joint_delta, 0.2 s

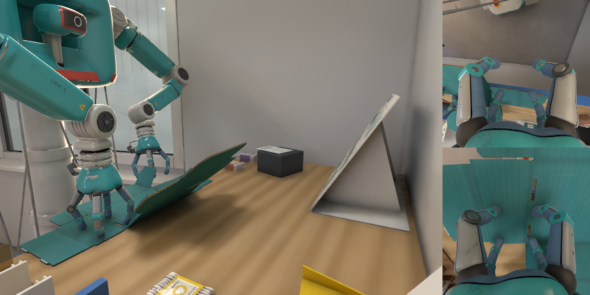R joints 60 33 -104 95 59 -55 54, 335 -152 795, 0 0 -100, 83 56 0, 71, tips 0 -42 123, 42 0 123, 0 42 123, -42 0 123. L joints 33 47 -94 119 9 -59 46, 244 165 799, 29 -23 -93, -50 79 -35, 70, tips 0 42 123, 42 0 123, 0 -41 123, -42 0 123. Torso joints 592. Base. Camera 747 -558 1057, -33 92 -20, 94 33 -2

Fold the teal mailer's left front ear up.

R494494497481506508488496t500500500i505500501m500497500r495500501 L568466510508669458468502t500500500i500500500m500498500r500500500 B500500500
